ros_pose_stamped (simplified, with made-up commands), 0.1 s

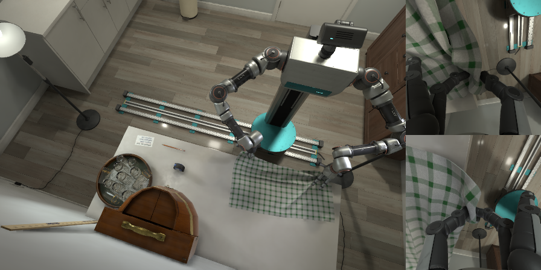R 509 -224 818, 4 0 -100, -94 -34 -4, 0, tips 0 -13 143, 23 87 142, 0 4 141, -23 87 141. L 515 268 815, 0 -1 -100, -95 31 0, 16, tips 0 20 145, 23 -91 138, 0 -14 146, -23 -92 138. Base. Camera 1069 -325 2272, -37 -15 -92, -31 95 -3
right_pose: {position: {x: 0.5086, y: -0.2242, z: 0.8180}, orientation: {x: -0.818, y: 0.575, z: -0.015, w: 0.012}}
right_gripper: {position: 0.0000}
right_thumb: {thumb_x: 0.0000, thumb_y: -0.0130, thumb_z: 0.1430}
right_index: {index_x: 0.0230, index_y: 0.0866, index_z: 0.1416}
right_middle: {middle_x: 0.0000, middle_y: 0.0043, middle_z: 0.1409}
right_ring: {ring_x: -0.0230, ring_y: 0.0869, ring_z: 0.1414}
left_pose: {position: {x: 0.5151, y: 0.2684, z: 0.8154}, orientation: {x: 0.586, y: -0.810, z: 0.002, w: 0.003}}
left_gripper: {position: 0.0160}
left_thumb: {thumb_x: 0.0000, thumb_y: 0.0199, thumb_z: 0.1450}
left_index: {index_x: 0.0230, index_y: -0.0913, index_z: 0.1381}
left_middle: {middle_x: 0.0000, middle_y: -0.0138, middle_z: 0.1462}
left_ring: {ring_x: -0.0230, ring_y: -0.0922, ring_z: 0.1378}
base: {forward: 0.0000, left: 0.0000, turn_left: 0.000}

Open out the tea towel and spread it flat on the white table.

right_thumb: {thumb_x: 0.0000, thumb_y: 0.0089, thumb_z: 0.1311}
right_index: {index_x: 0.0230, index_y: 0.0894, index_z: 0.1394}
right_middle: {middle_x: 0.0000, middle_y: -0.0207, middle_z: 0.1258}
right_ring: {ring_x: -0.0230, ring_y: 0.0894, ring_z: 0.1400}
left_gripper: {position: 0.0750}
left_thumb: {thumb_x: 0.0000, thumb_y: 0.0473, thumb_z: 0.1442}
left_index: {index_x: 0.0230, index_y: -0.1014, index_z: 0.1301}
left_middle: {middle_x: 0.0000, middle_y: -0.0461, middle_z: 0.1455}
left_ring: {ring_x: -0.0230, ring_y: -0.1022, ring_z: 0.1288}
base: {forward: 0.0000, left: 0.0002, turn_left: 0.000}
